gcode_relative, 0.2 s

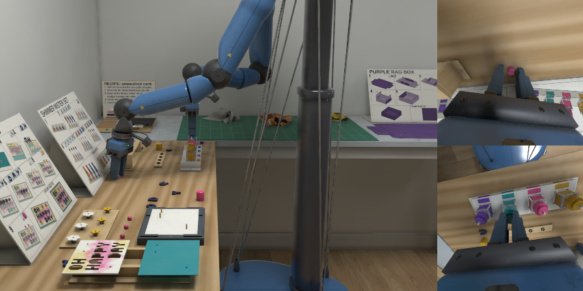R 333 -44 107, 0 0 -100, -1 100 0, 13. L 575 222 19, 16 -5 -99, 33 94 0, 27. Base. Camera 250 1959 536, -1 -97 -23, -100 1 1

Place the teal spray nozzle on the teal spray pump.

T1 G91 G1 X-0.5 Y0.0 Z7.6 A0.0 B0.0 C0.0 S6.2
